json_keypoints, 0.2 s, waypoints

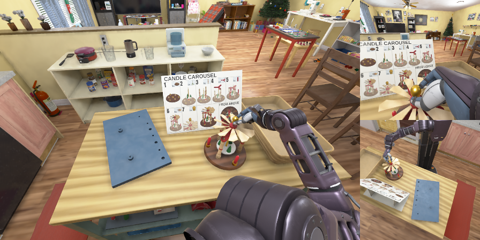R 265 -522 220, 57 27 -78, 41 -91 -1, 8, tips 14 23 104, 13 50 106, 6 37 56, -9 35 49, -18 34 45. Base. Head -43 44. Camera 108 -60 641, 52 -49 -70, -69 -73 0
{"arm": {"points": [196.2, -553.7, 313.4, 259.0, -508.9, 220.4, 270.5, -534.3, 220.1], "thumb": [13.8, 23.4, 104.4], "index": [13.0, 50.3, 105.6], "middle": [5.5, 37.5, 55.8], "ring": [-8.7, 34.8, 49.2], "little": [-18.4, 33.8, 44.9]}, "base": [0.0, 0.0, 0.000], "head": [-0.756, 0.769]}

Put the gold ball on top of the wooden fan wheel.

{"arm": {"points": [196.3, -553.8, 305.4, 260.6, -512.5, 212.4, 268.9, -530.7, 212.2], "thumb": [14.2, 29.8, 103.1], "index": [13.7, 43.4, 103.8], "middle": [5.5, 37.3, 54.5], "ring": [-8.8, 34.8, 49.1], "little": [-18.1, 33.8, 45.1]}}
